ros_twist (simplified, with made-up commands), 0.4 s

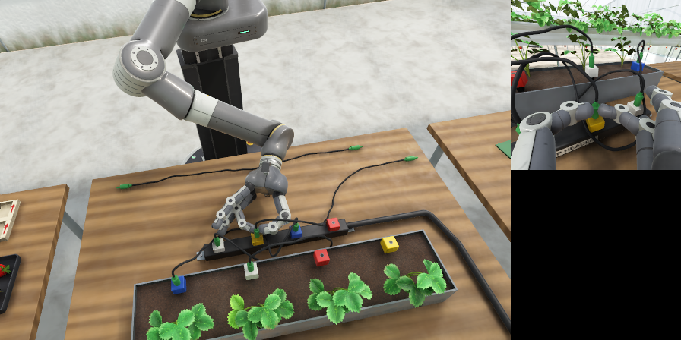R 707 -51 895, 85 -49 -21, -50 -86 -1, 5, tips 0 -16 158, 30 94 176, 0 13 161, -30 94 176. Base. Camera 1091 -138 1621, -61 15 -78, 30 95 -5

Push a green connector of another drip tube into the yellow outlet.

twist: {linear: {x: -0.002, y: -0.001, z: -0.014}, angular: {x: 0.00, y: 0.00, z: 0.00}}
gripper: {position: 0.000}
thumb: {thumb_x: 0.000, thumb_y: 0.000, thumb_z: 0.000}
index: {index_x: 0.000, index_y: 0.000, index_z: 0.000}
middle: {middle_x: 0.000, middle_y: 0.000, middle_z: 0.000}
ring: {ring_x: 0.000, ring_y: 0.000, ring_z: 0.000}
cmd_vel: {linear: {x: 0.000, y: 0.000}, angular: {z: 0.000}}
